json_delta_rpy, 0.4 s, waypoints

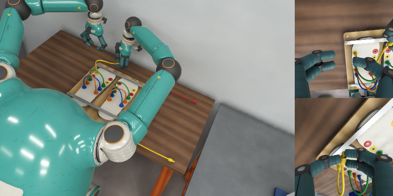R 554 15 865, -16 15 -98, -71 -71 1, 6, tips 0 -14 129, 12 9 130, -12 9 131. L 545 145 920, 0 0 -100, -14 -99 0, 32, tips 0 25 130, 12 -24 131, -12 -24 131. Base. Camera -280 -398 1752, 62 17 -76, 43 -89 15

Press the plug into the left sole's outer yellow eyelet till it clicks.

{"right": {"position": {"x": 8.2, "y": 14.9, "z": -19.2}, "rotation": {"roll": 5.3, "pitch": 1.3, "yaw": 7.5}, "grip": 0.00, "thumb": {"thumb_x": 0.0, "thumb_y": 5.7, "thumb_z": -3.5}, "index": {"index_x": 0.0, "index_y": -5.3, "index_z": -2.8}, "middle": {"middle_x": 0.0, "middle_y": -5.0, "middle_z": -3.2}}, "left": {"position": {"x": 0.1, "y": 11.1, "z": -0.2}, "rotation": {"roll": 0.3, "pitch": 0.0, "yaw": -7.7}, "grip": 0.26, "thumb": {"thumb_x": 0.0, "thumb_y": -0.1, "thumb_z": 0.0}, "index": {"index_x": 0.0, "index_y": -0.1, "index_z": -0.1}, "middle": {"middle_x": 0.0, "middle_y": -0.1, "middle_z": -0.1}}, "base": {"forward": -0.1, "left": -0.2, "turn_left": 0.0}}
